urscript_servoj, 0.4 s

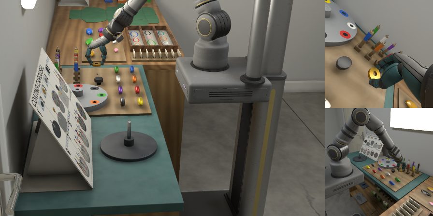R joints 53 33 26 115 56 3 -83, 487 -180 73, 0 0 -100, 99 -11 0, 29, tips 13 18 104, 18 61 105, 3 58 105. Torso joints 582. Base. Camera 529 1759 785, -15 -89 -43, -99 14 5
servoj([0.9215, 0.5696, 0.4570, 2.0008, 0.9772, 0.0587, -1.4553])
rq_move(163)
set_thumb([0.013, 0.018, 0.104])
set_index([0.018, 0.061, 0.105])
set_middle([0.003, 0.058, 0.105])
set_torso([0.582])
set_base([0.000, 0.000, 0.0000])

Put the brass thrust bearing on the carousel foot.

servoj([1.0085, 0.4742, 0.7772, 2.2152, 0.9228, 0.0272, -1.5193])
rq_move(210)
set_thumb([0.013, 0.026, 0.103])
set_index([0.017, 0.054, 0.104])
set_middle([0.003, 0.055, 0.104])
set_base([0.000, 0.000, -0.0003])
